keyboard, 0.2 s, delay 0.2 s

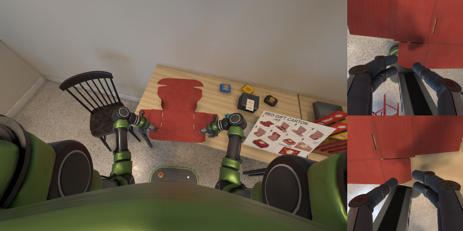R 214 834 282, -18 98 0, 98 18 -7, 25, tips 0 -21 145, 12 20 147, -12 21 147. L -165 834 308, 17 98 -1, 98 -17 -7, 25, tips 0 22 146, 12 -21 147, -12 -21 146. Base. Camera 1700, 0 90 45, 100 0 0

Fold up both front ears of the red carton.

R> a1 f12 x1 L> d1 f13
